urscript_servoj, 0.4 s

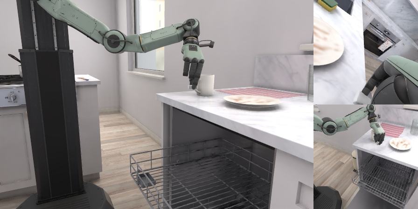R joints -62 50 55 -39 -105 74, 508 540 983, -4 -10 -99, 91 -42 1, 9, tips 19 37 149, 21 77 150, 8 54 76, -13 51 68. Torso joints 673. Camera 1250 48 1082, -89 40 -20, 41 91 0
servoj([-1.0833, 0.8778, 0.9623, -0.6885, -1.8337, 1.2904])
rq_move(234)
set_thumb([0.019, 0.037, 0.149])
set_index([0.021, 0.077, 0.150])
set_middle([0.008, 0.054, 0.076])
set_ring([-0.013, 0.051, 0.068])
set_torso([0.673])

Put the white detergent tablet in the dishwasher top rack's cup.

servoj([-1.0682, 0.6737, 1.3581, -0.7224, -1.8582, 0.9083])
rq_move(255)
set_thumb([0.021, 0.049, 0.146])
set_index([0.023, 0.064, 0.147])
set_ring([-0.014, 0.052, 0.067])
